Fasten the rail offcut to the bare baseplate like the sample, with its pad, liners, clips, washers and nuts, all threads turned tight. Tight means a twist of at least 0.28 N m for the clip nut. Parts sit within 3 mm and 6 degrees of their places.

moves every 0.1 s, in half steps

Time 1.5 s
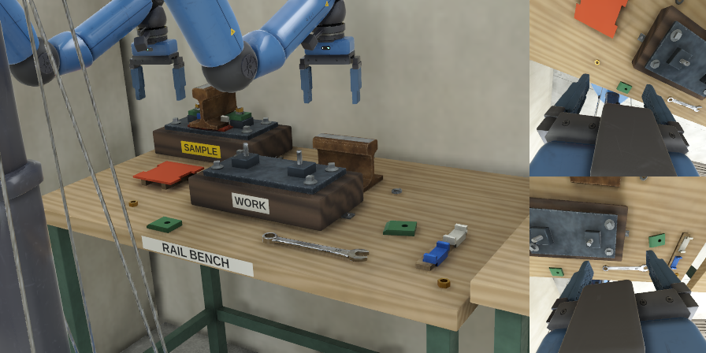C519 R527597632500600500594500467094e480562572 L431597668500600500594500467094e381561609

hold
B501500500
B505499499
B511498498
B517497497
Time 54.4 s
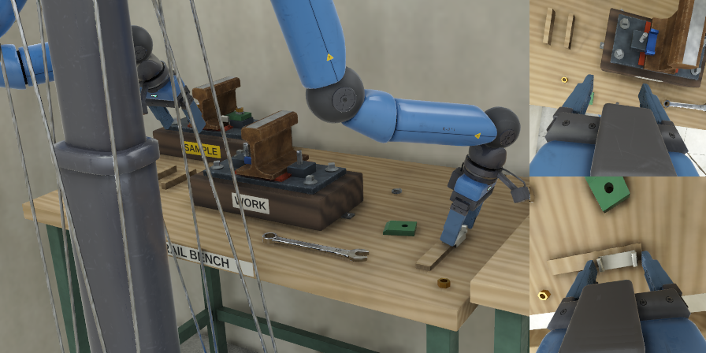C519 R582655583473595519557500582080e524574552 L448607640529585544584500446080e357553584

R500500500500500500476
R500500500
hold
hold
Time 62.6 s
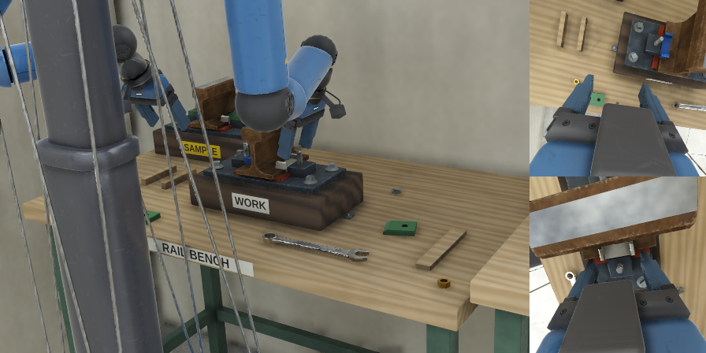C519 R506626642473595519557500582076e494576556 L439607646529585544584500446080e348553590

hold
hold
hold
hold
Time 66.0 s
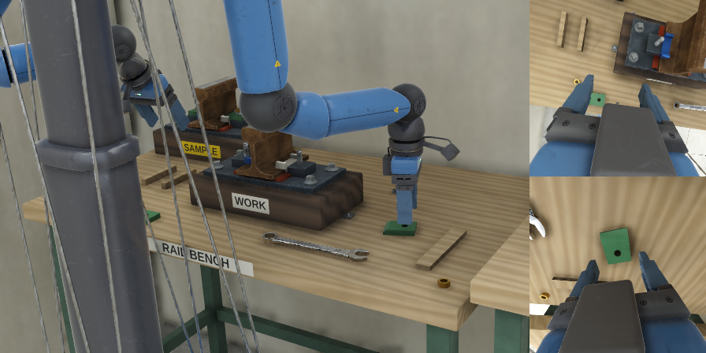C519 R561651600500600500527500596072e497576555 L438607646529585544584500446080e348553590

R499532502
R499530502
R499524502
R500514500
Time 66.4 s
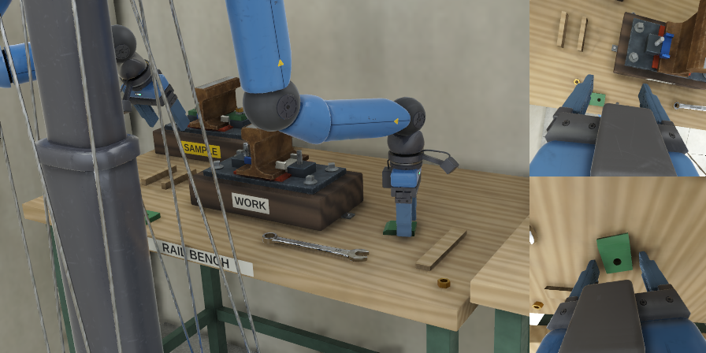C519 R561658600500600500527500596072e498576556 L438607646529585544584500446080e348553590

R498506499
hold
hold
R500500500500500500466
hold
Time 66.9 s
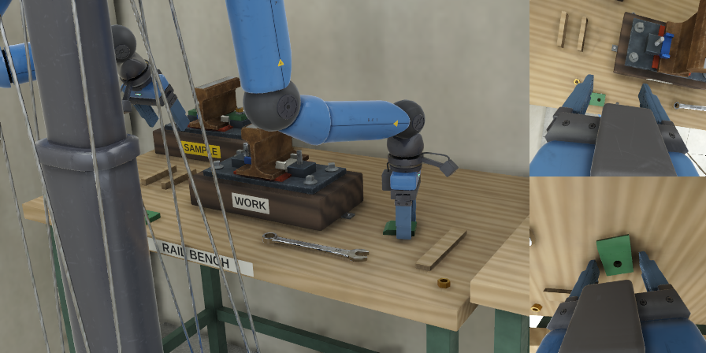C519 R561659600500600500527500596072e498576556 L438607646529585544584500446080e348553590

hold
hold
hold
hold
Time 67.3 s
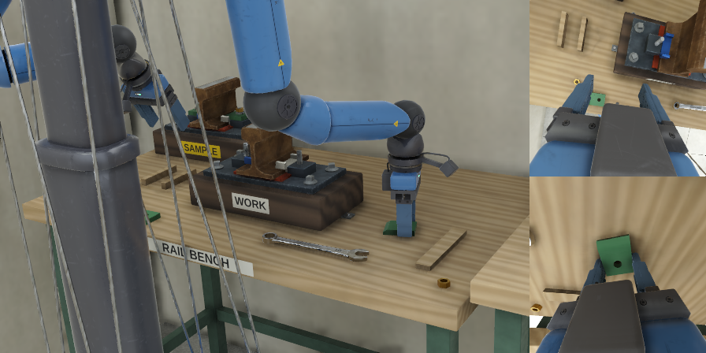C519 R561659600500600500527500596048e498576556 L438607646529585544584500446080e348553590

hold
hold
R500484500 L495510497493490496492
R496466503500502500500 L489526495485478495500
R479446519500506500500 L482544491475460492500
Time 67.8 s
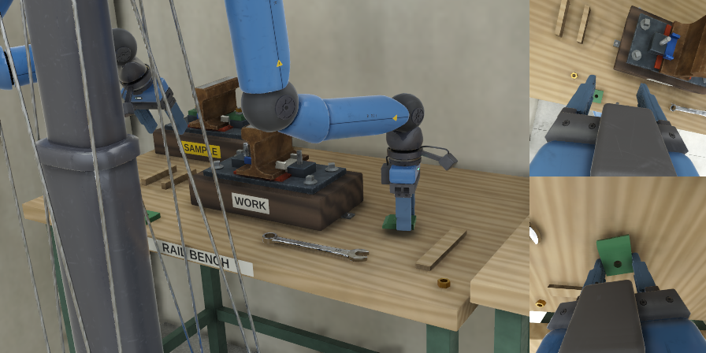C519 R560654601500600500529500596048e497576555 L437611645526588540590493456072e349553587

R456432538500510500500 L476560486468444488500
R436428555500512500500 L472568484463434488500
R424430567500516500500 L470570485462430490500
R417434570501518503500 L471570486465428494500
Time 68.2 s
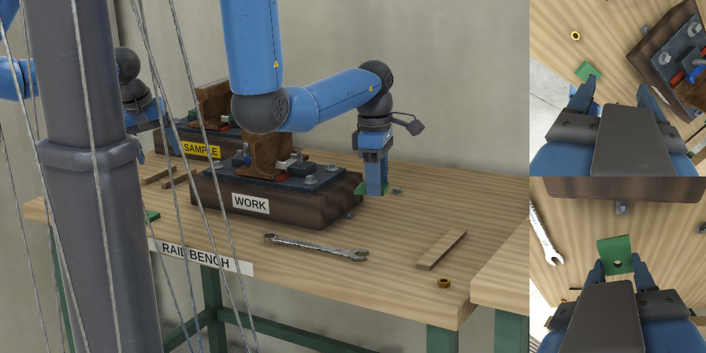C519 R545639613501600500539500592048e493577553 L431626642517595526598480509072e358556578

R415436571501516503500 L472570484467428499500
R415438571501516503500 L472570484469428500500
R413442570501516503500 L472568484471428503500
R407446569499516502500 L472564484475430505500
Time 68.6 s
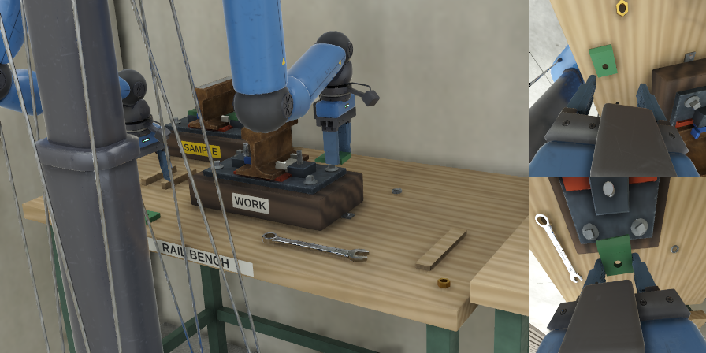C519 R527626628500600500549500587048e494577555 L425642638505599510577490563072e369561575

R404450566500514500500 L476558486479438507500
R417466554502510501500 L480542490485454508500
R436486542501508503500 L489524495491472504500
R462504526 L495510497496488503500
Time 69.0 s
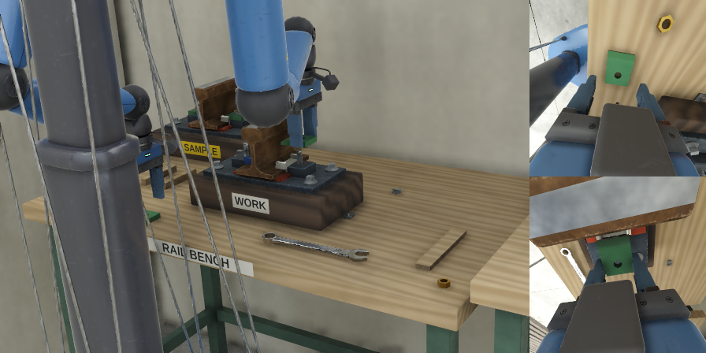C519 R510620639500600500556500583048e495576561 L421650637500600500555500584072e376564576

R485512512
R496510503 L501500498500500500500
hold
hold
hold
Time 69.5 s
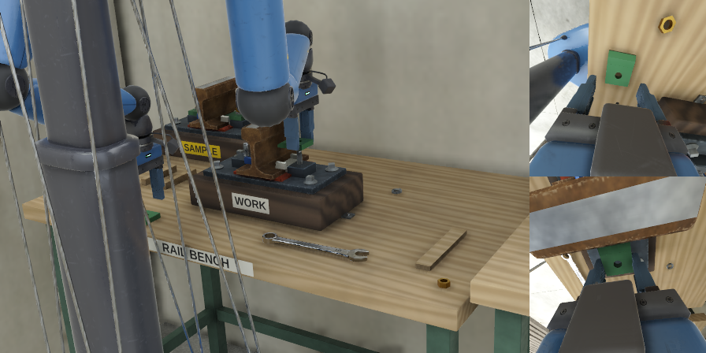C519 R509622640500600500556500583048e495576562 L421650636500600500554500584072e376564576

hold
hold
L497498501
hold
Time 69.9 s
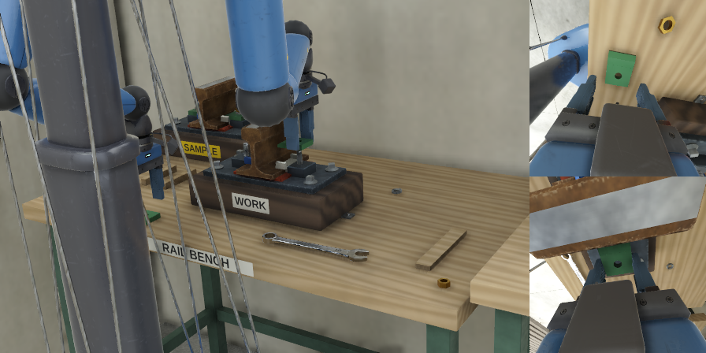C519 R509622640500600500556500583048e495576562 L421650637500600500554500584072e377564576

L500500500
hold
hold
R498506499 L497512501
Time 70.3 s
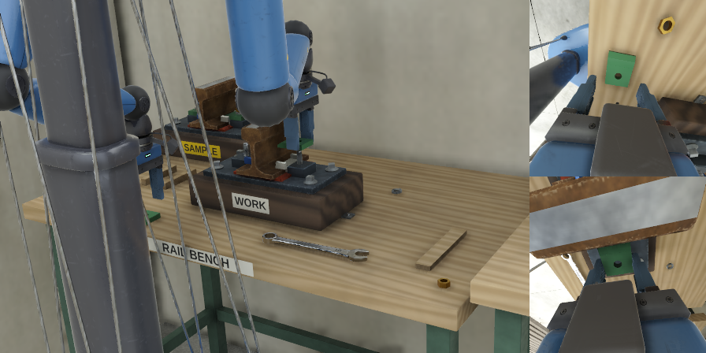C519 R509622640500600500556500583048e495576562 L421650637500600500554500584072e377564576

R496514498 L497526501
R496518498 L497534501
R498522499 L499534502
R498528499 L500526500
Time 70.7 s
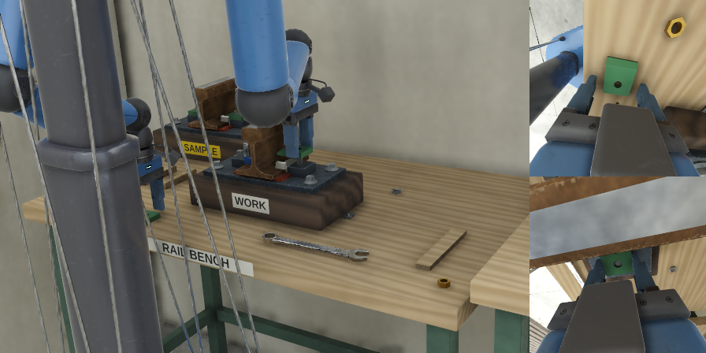C519 R509627639500600500556500583048e495576561 L421657637500600500554500584072e379565577

R500530500 L500516500500500500466
R500524500
R500514500
R500506500
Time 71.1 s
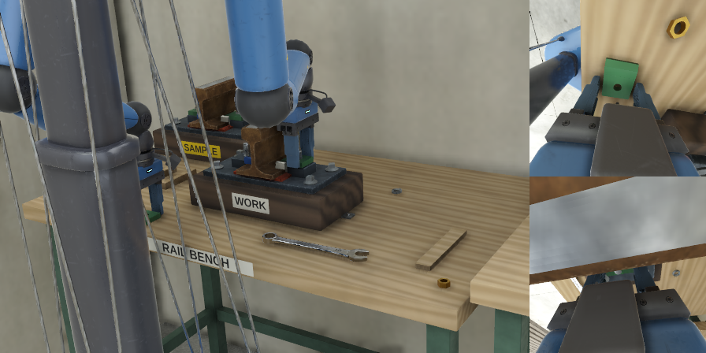C519 R509632639500600500556500583048e495576561 L421659637500600500554500584052e379566578

hold
hold
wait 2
R500500500500502500514
hold
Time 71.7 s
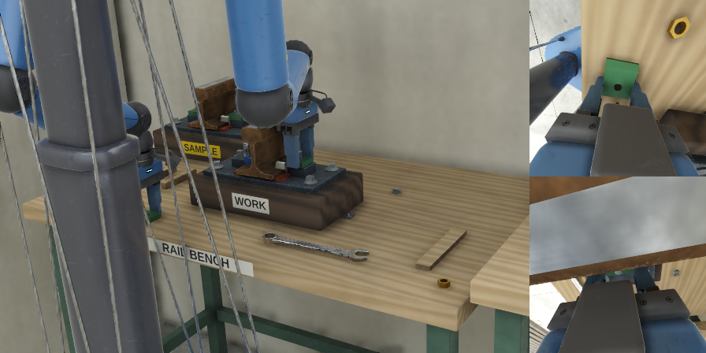C519 R509632639500600500556500583048e495576561 L421659637500600500554500584048e379566578

hold
hold
hold
hold
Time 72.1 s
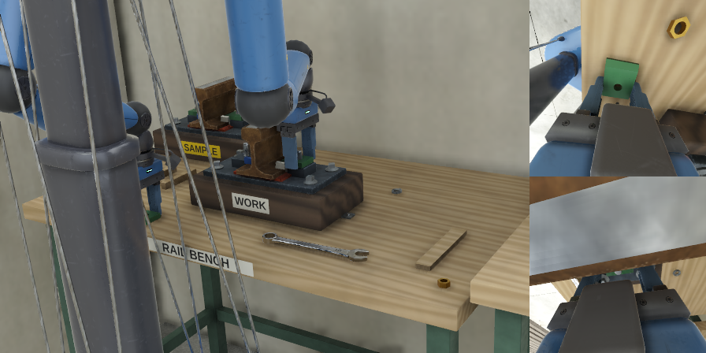C519 R509632639500600500556500583062e495576561 L421659637500600500554500584048e379566578

R500494500 L500492500
R500484500 L500478500
R500472500 L508462502500512500500
R500458500 L521446508500536500500
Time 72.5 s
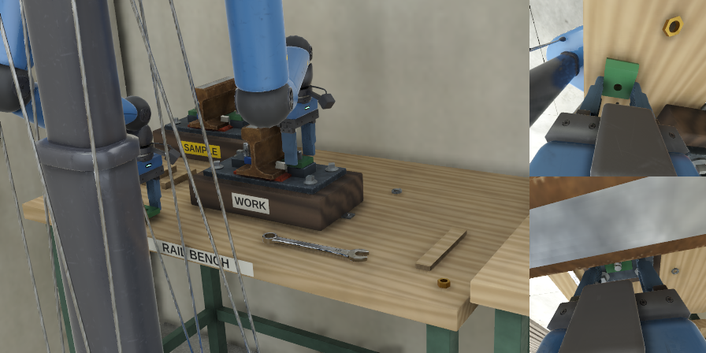C519 R509629640500600500556500583062e495576561 L421654637500600500557500582048e378565577

R500456500 L531442514500558500500
R500466500 L539450515500572500500
R500480500 L545456518500578500500
R500492500 L546458519500578500500
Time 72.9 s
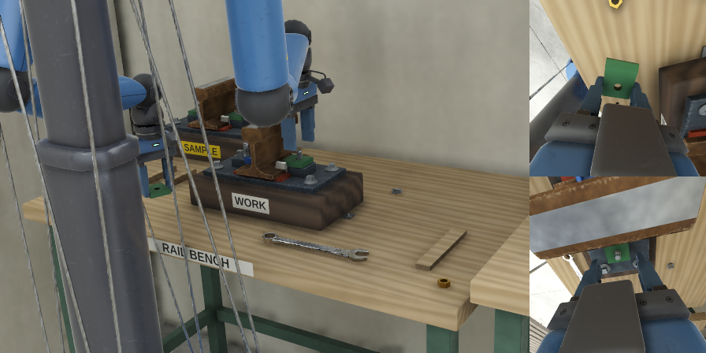C519 R509622640500600500556500583062e495576562 L429643640500600500590500543048e376567583

L546458519501578498500
L545460518501580498500
L545460518500580500500
L547460522500578500500
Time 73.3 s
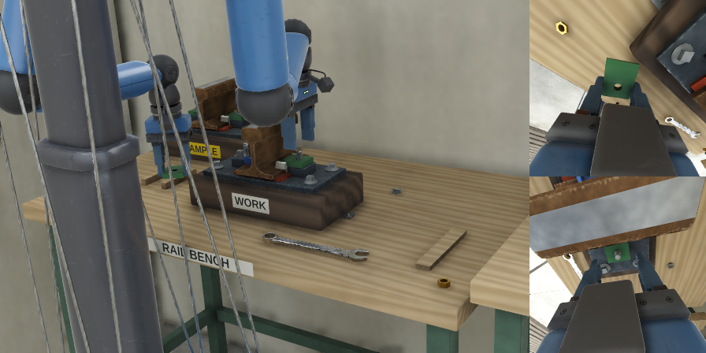C519 R509621640500600500556500583062e495576562 L439634644501600501599500484048e379570591

L549464523500578500500
L549466523502580501500
L549468523502580501500
L550470525500580500500
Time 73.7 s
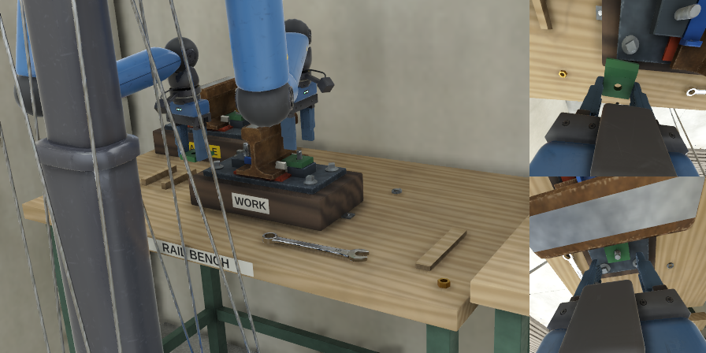C519 R509621640500600500556500583062e495576562 L449628649500600501577500436048e387574600

L550472525500580500500
L550474525500578500500
L551478523502578501500
L553480524502580501500
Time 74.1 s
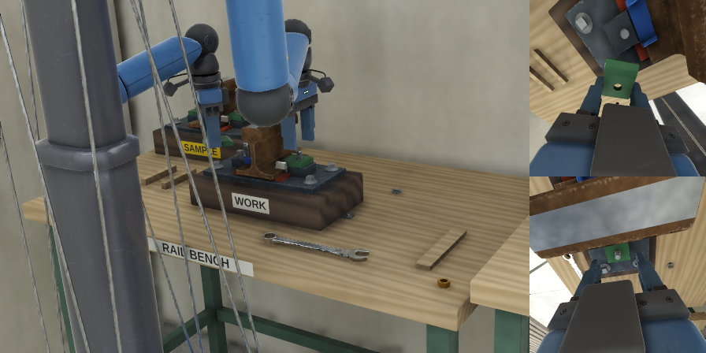C519 R509621640500600500556500583062e495576562 L461622655500600501520501402048e397576608

L553482524500580500500
L551484523500580500500
L549492518500574500500
L545504514500564500500
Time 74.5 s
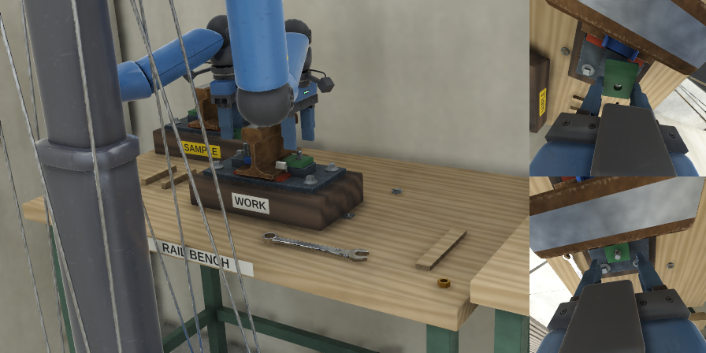C519 R509622640500600500556500583062e495576562 L473619660500600500462500408048e408576616

L533512510500544500500
L517514502
L505512498500504500500
hold
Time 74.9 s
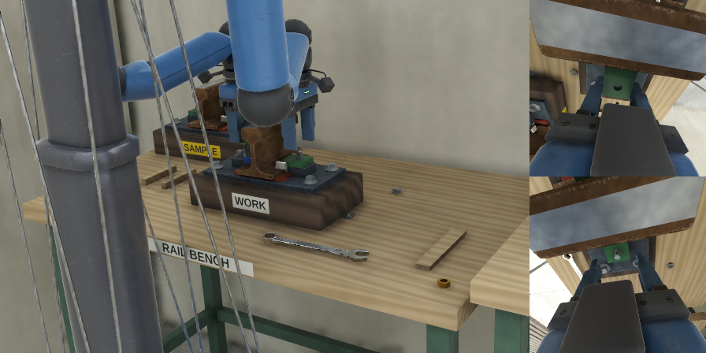C519 R509622640500600500556500583062e495576562 L477622661500600500444500417048e411576618

hold
hold
L500504500
L500512500
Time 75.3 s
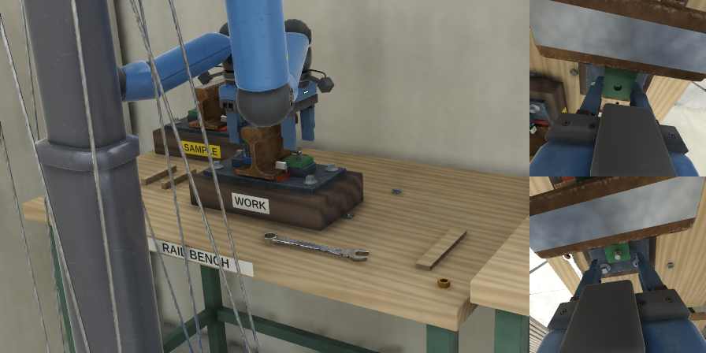C519 R509622640500600500556500583062e495576562 L477623661500600500444500417048e411576618

L501518498
L501522498
L498526499
L498528499
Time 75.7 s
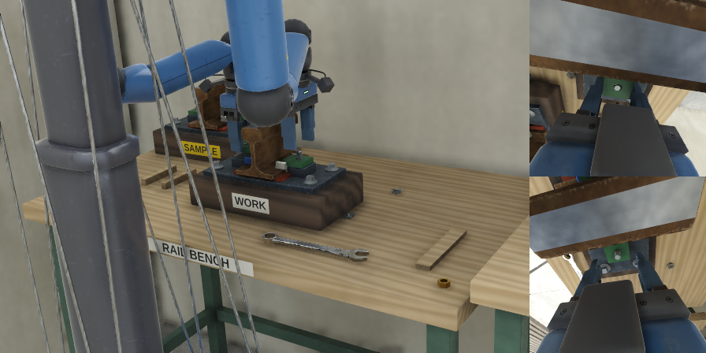C519 R509622640500600500556500583062e495576562 L477628661499600500444500417048e411576617

L500522500
L500514500
L500506500
hold
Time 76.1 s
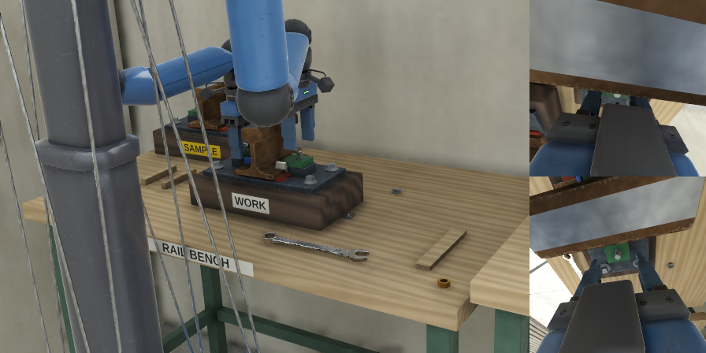C519 R509621640500600500556500583062e495576562 L477632661500600500444500417048e410576617

hold
L500500500500500500514
hold
hold
